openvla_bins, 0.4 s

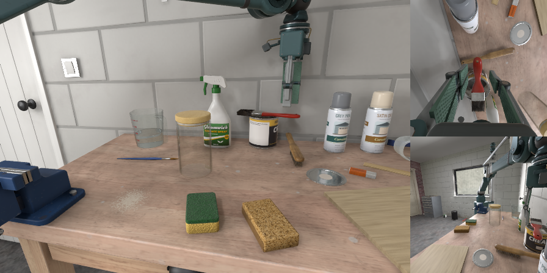R 290 -132 773, 4 95 32, -44 30 -85, 60. Camera 316, -4 -95 -32

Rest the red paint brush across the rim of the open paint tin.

124 103 106 128 128 128 93
